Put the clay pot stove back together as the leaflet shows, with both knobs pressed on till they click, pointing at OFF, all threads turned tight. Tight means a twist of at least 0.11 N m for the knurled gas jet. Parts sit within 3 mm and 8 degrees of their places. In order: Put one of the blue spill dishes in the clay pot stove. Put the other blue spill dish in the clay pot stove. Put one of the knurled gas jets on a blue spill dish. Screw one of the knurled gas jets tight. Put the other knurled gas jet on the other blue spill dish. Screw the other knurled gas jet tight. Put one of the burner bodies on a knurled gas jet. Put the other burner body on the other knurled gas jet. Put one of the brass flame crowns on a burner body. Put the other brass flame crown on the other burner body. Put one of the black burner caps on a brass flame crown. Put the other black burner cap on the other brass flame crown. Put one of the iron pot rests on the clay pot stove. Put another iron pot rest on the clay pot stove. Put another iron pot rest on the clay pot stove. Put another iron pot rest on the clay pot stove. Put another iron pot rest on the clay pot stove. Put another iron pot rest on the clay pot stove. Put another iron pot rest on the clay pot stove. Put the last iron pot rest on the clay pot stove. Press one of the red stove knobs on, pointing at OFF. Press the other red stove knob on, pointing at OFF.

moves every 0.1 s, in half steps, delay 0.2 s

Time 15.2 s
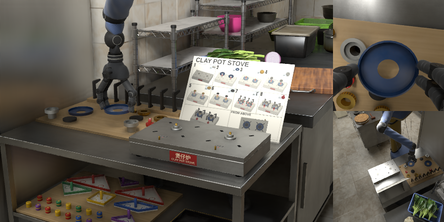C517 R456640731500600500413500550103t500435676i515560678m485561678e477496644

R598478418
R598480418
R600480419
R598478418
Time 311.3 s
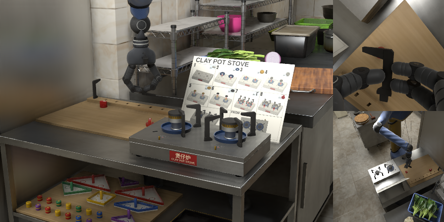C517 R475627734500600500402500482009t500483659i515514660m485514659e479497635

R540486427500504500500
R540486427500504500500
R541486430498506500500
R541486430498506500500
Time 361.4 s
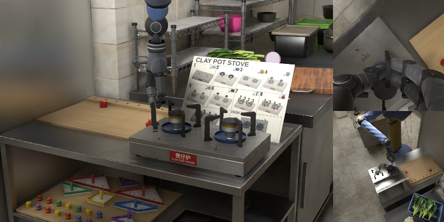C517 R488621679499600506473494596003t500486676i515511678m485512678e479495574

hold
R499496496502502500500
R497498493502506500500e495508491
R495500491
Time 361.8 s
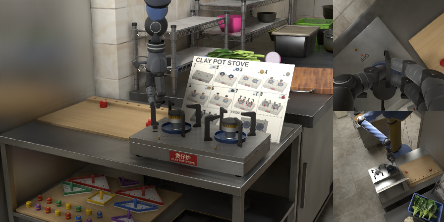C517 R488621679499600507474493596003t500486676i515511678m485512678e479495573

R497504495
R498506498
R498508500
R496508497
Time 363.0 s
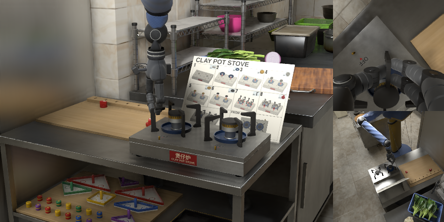C517 R488627679499600507476493597002t500487676i515511678m485512678e479496574

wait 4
Rt500512495i500489496m500490496
Rt500506498i500495498m500496498
Rt500499500i500501500m500501500
Rt500498500i500502500m500502500
Rt500497500i500503500m500503500
Rt500496500i500504500m500504500
Rt500494500i500507500m500506500
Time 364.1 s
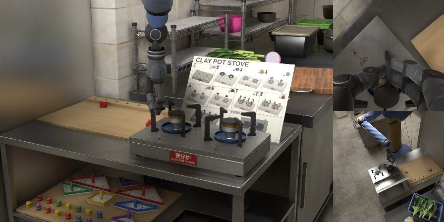C517 R488627679499600507476493597007t500484677i515513679m485514678e479496574

Rt500496500
hold
Rt500499500
hold
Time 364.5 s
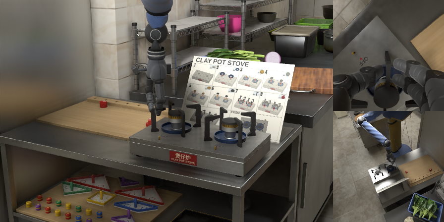C517 R488627679499600507476493597018t500479677i515520679m485520678e479496574

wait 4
R498496498
hold
hold
R498476498
R498456502t500496500i500504499m500504500
R495450517500492498500
R491458541500482498500t500496500m500504500
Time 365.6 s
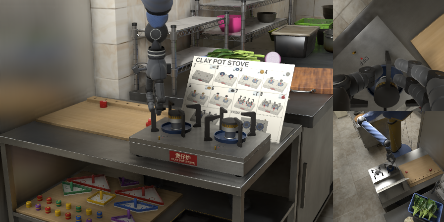C517 R488622679499600507476493597020t500478677i515521678m485521678e479495573

R486480575498460498500i500502500
R484500603498440498500
R483514619496424497500
R483522619496414497500
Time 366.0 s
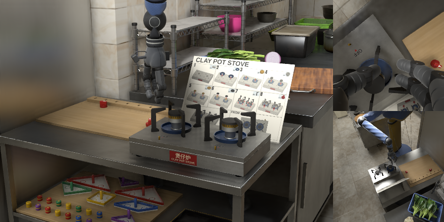C517 R486617691498600507455493589028t500474677i515524678m485524678e481495587

R480528614498412498500
R481530610500416498500
R482540598500428500500e490514628
R484548589500442500500
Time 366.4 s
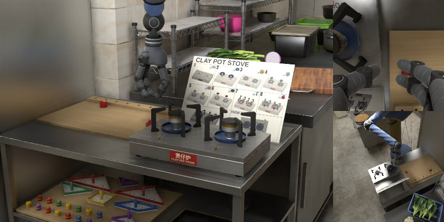C517 R483625719496600502408495538028t500474677i515524678m485525678e482498616

R488556573502460500500
R492566549500474500500
R495562530502486498500
R496554514502494498500
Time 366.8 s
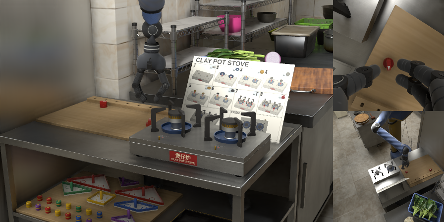C517 R480636734494600500400494508028t500474677i515524678m485525678e478502638

R498540502
R498524498
R499510496
hold
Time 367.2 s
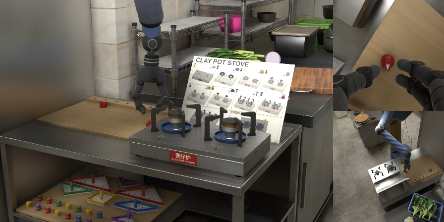C517 R480647738495600500400495503028t500474677i515524678m485525678e476506644

hold
hold
hold
R499514496t500504500i500497500m500496500
R497530495t500505500i500496500m500495500
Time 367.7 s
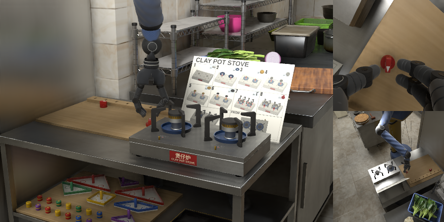C517 R480648738495600500400495503028t500474677i515524678m485525678e476506644

R497530495t500505500i500496500m500495500
R496522497t500505500i500496500m500495500
Rt500505500i500496500m500495500
Rt500505500i500496500m500495500
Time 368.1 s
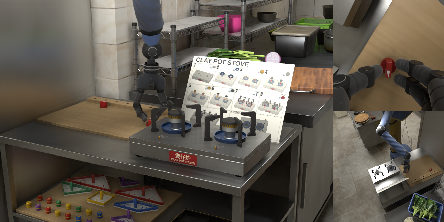C517 R480654738495600500400495503019t500479677i515521678m485520678e476508646

R498496498t500505500i500496500m500495500
Rt500505500i500496500m500495500
Rt500501500i500499500m500499500
Rt500507497i500495498m500494497
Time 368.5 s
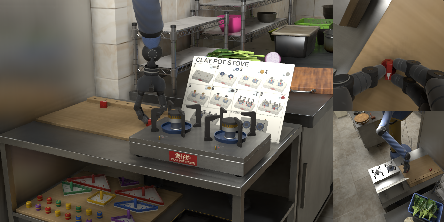C517 R480655738495600500400495503009t500484677i515517678m485515679e476509646

R498494498t500514493i500490496m500489495
R498474498t500519490i500486494m500485493e500488502
R499444496t500518491
R502410490500502500500t500519491i500486494m500485494
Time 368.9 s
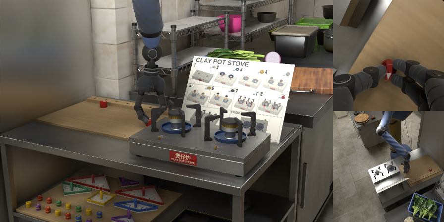C517 R480652738495600500400495503007t500485676i515516677m485514678e476507645

R509388479i500486495
R518380464500504500500
R527386446498504500500
R540408423498508502500
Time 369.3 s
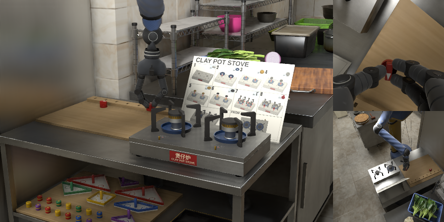C517 R482632733495600501400495505006t500485676i515515677m485514677e479500633

R549428408498510502500
R557450394498512500500
R560464388498516500500
R561474384498518502500
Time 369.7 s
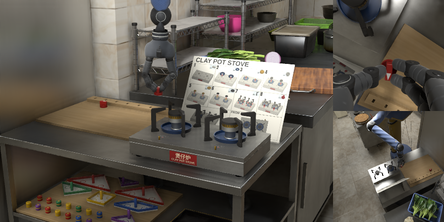C517 R492616715495600501401495512006t500485676i515515677m485514677e482497611

R560476386498518502500
R560476386500518500500e494504410
R560476386500518500500e486510407
R560476386500518500500e489506417
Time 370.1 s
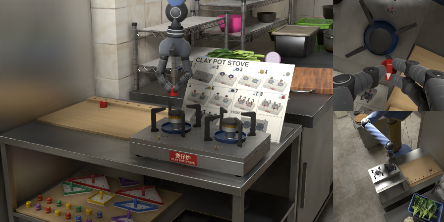C517 R508611687495600502404495527006t500485676i515515677m485514677e482496588

R560476386498518500500e487500427
R558476388498518500500e483496430
R560478388498518498500e484500435
R560490388498516498500e485502443
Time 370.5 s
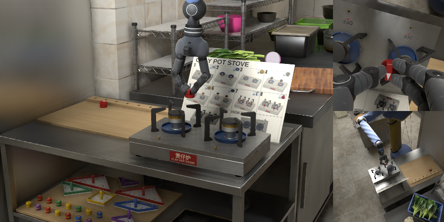C517 R520607666495600502408494538006t500485676i515515677m485514677e478496569

R556510391500512500500
R549540407500510500500
R538568425500508500500
R526584451e504514511
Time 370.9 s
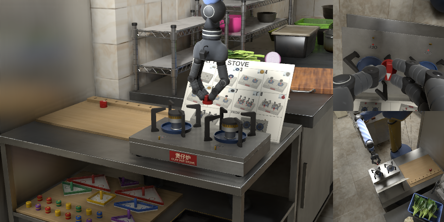C517 R533610643495600503412494547006t500486676i515515677m485514677e474496556

R515586472498502498500e507522521
R504574488
R499560494
R498542498
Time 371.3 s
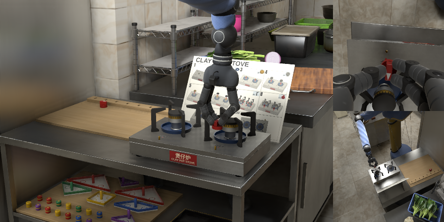C517 R537630635495600502413495549006t500486676i515515677m485514677e475499558

R496528497
R496512499
hold
hold
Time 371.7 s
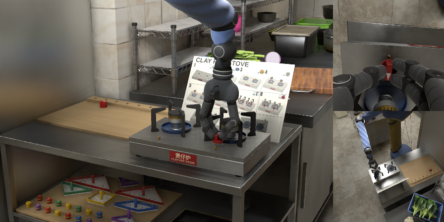C517 R537636635495600502413495549006t500486676i515515677m485514677e475499560

hold
hold
R496498501
R495498503
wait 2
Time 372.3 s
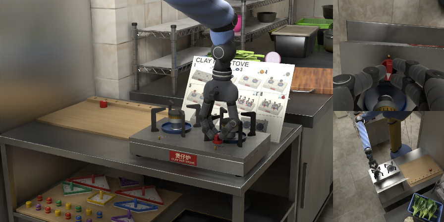C517 R537636635496600502413495549006t500486676i515515677m485514677e475499561

hold
R496496497
R493496493498498500500
R491496491498496498500
R491498491498496498500
R494498489496498499500
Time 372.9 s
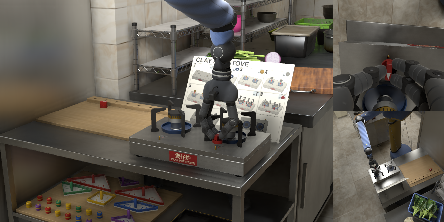C517 R537636635496600501412496548006t500486676i515515677m485514677e475499560

R493496491496498499500
R493496493496496497500
R491498491496496497500
R493500491496498499500
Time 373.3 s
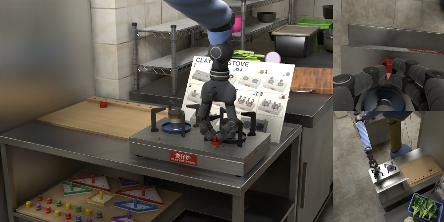C517 R536636633497600499411498546006t500486676i515515677m485514677e475498559

R495504495m500486495
R496506499e505512517
R498508500
R498508500
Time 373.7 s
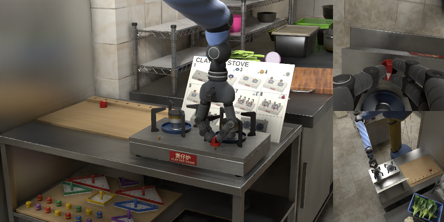C517 R535637631498600497411499545006t500486676i515515677m485514678e475499560

R496508499
R496506499
R498506500
R498506500
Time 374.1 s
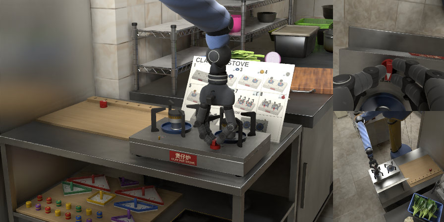C517 R535639632498600497411499545006t500486676i515515677m485514678e475499561

R498508500
R498512498
R498516498
R496518499
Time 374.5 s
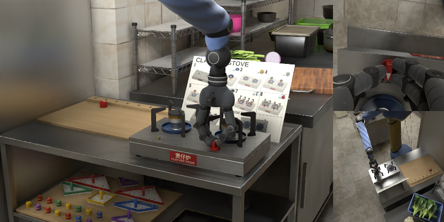C517 R535640632498600497411499545006t500486676i515515677m485514678e476499562

R500498500500500500500
R498498500
hold
hold
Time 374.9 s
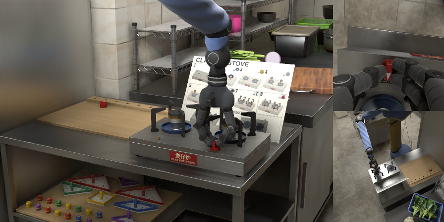C517 R535640632498600497411500545006t500486676i515515678m485514678e476499561

hold
hold
R498496500
hold
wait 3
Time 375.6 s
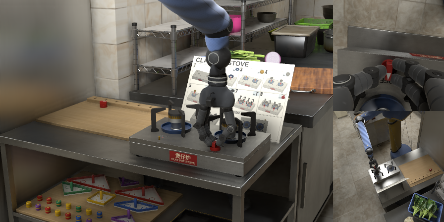C517 R535640631498600497411499545007t500485676i515515678m485514678e475499561

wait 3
Rt500517492i500488495m500487495
Rt500508497i500494498m500494498
R498500500t500499500i500501500m500501500
Rt500498500i500502500m500502500
Rt500497500i500503500m500503500
Rt500497500i500504500m500504500
Rt500493500i500506500m500508501
Ri500504500m500509501
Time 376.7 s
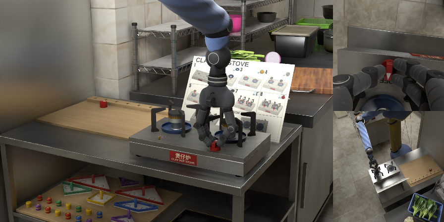C517 R535640632498600497411499545012t500482676i515519678m485516677e476499561

Rm500509501
hold
Rm500501500
Rm500498500
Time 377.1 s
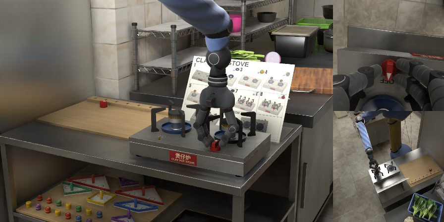C517 R535641632498600497411499545025t500476676i515522678m485524678e476499561

hold
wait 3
R496498497
hold
hold
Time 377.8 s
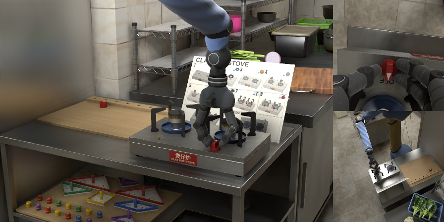C517 R535641631498600497411500545024t500476676i515522678m485523678e476499561

R498476500t500498500i500502500m500502500
R492456501
R462458510500504500500
R430470523500508500500e496506485
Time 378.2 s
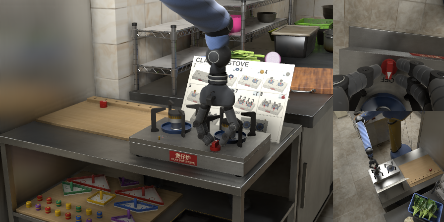C517 R534635632498600497411500545027t500475676i515524678m485524678e475498559

R402482533500512500500e495514483
R386492541500516500500e496512489
R380500544500520502500e501510504
R381504550500522502500e506508515
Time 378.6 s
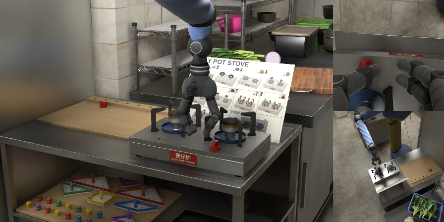C517 R516632638499600497415501553027t500474676i515524678m485524678e472499552

R385506561500522502500e511510530
R393504572500524500500e517516547
R403502586502526500500e522512566
R412504597502526500500e527504585
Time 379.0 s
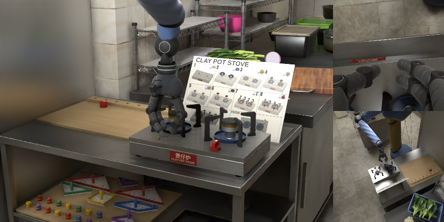C517 R491634651499600497425501567028t500474676i515524678m485524678e474501557

R425504606502528500500e529502602
R434502609502530500500e527496612
R442502612502530500500e522494615
R447502615502530500500
